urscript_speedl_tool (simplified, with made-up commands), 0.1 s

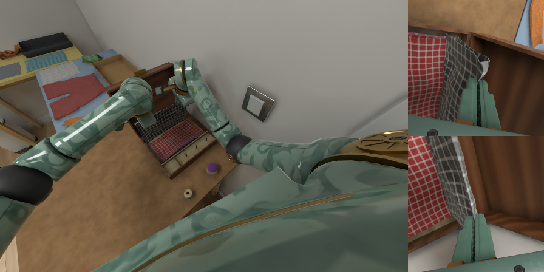R -116 417 475, -31 87 37, -57 -49 66, 2. L -242 416 365, -32 87 37, -56 -49 67, 2. Base. Camera 620, 0 82 57, 100 0 0

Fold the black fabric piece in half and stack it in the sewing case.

right: speedl(in_tool([-0.026, 0.054, 0.062, -0.10, 0.00, -0.12]), a=5)
right: rq_move(255)
left: speedl(in_tool([-0.033, 0.051, 0.061, -0.01, 0.05, -0.09]), a=5)
left: rq_move(255)
set_base([0.000, 0.000, 0.00])
